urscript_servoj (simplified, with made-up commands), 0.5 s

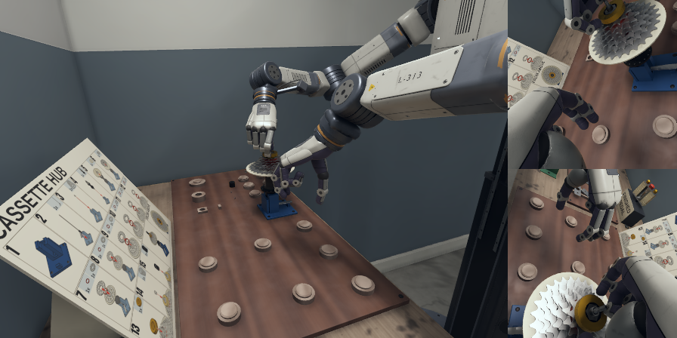R joints 52 19 -59 81 76 -70 -42, 541 13 999, 0 -1 -100, 2 100 -1, 29, tips 16 17 107, 16 77 108, 6 43 74, -10 40 66, -21 39 59. L joints 51 59 -83 121 30 -51 52, 462 177 963, 0 0 -100, -91 42 0, 61, tips 15 -8 124, 24 -85 125, 6 -85 125, -10 -40 66, -21 -39 60. Torso joints 856. Base. Camera 488 693 1210, 13 -93 -34, -99 -13 -5
right: servoj([0.9112, 0.3345, -1.0333, 1.4122, 1.3261, -1.2234, -0.7338])
right: rq_move(179)
right: set_thumb([0.016, 0.017, 0.107])
right: set_index([0.016, 0.077, 0.108])
right: set_middle([0.006, 0.043, 0.074])
right: set_ring([-0.010, 0.040, 0.066])
right: set_little([-0.021, 0.039, 0.059])
left: servoj([0.8846, 1.0264, -1.4403, 2.1034, 0.5255, -0.8977, 0.9010])
left: rq_move(92)
left: set_thumb([0.015, -0.008, 0.124])
left: set_index([0.024, -0.085, 0.125])
left: set_middle([0.006, -0.085, 0.125])
left: set_ring([-0.010, -0.040, 0.066])
left: set_little([-0.021, -0.039, 0.060])
set_torso([0.856])
set_base([0.000, 0.000, 0.0000])

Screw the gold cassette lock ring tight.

right: servoj([1.0796, 0.1005, -1.1048, 0.9334, 1.5804, -1.6427, -1.6600])
right: rq_move(178)
right: set_index([0.016, 0.077, 0.107])
right: set_little([-0.021, 0.039, 0.058])
left: servoj([0.8846, 1.0260, -1.4402, 2.1049, 0.5246, -0.8993, 0.9022])
left: rq_move(91)
left: set_index([0.023, -0.085, 0.125])
left: set_middle([0.006, -0.085, 0.126])
left: set_ring([-0.010, -0.041, 0.065])
set_base([0.000, 0.000, -0.0001])
